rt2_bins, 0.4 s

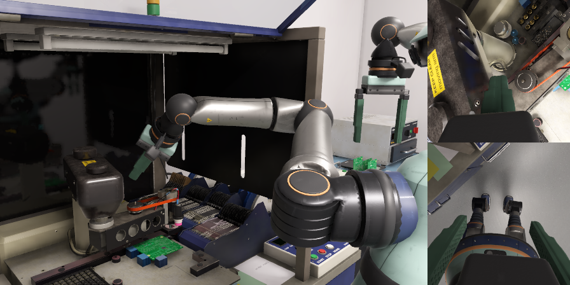R 347 7 1270, 0 0 -100, 0 -100 0, 80. L 374 571 1168, 39 55 -74, 15 -83 -54, 0. Camera -502 361 1435, 98 2 -21, 2 -100 1

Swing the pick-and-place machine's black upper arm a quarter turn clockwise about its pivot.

0 128 128 128 128 128 128 0 117 145 127 134 134 136 254
